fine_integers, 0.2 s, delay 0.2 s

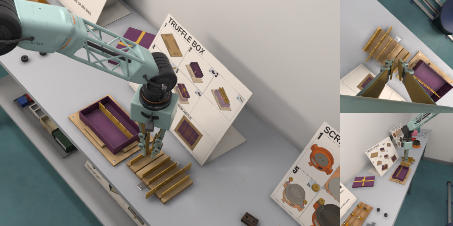R 906 -353 76, -1 0 -100, -52 85 0, 14. Camera 188 -1094 1491, 47 44 -77, 75 -66 8
90633,-35337,7633,8485,-30197,-52,1401

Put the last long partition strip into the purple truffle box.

90467,-40837,7280,3733,-31156,83,1400
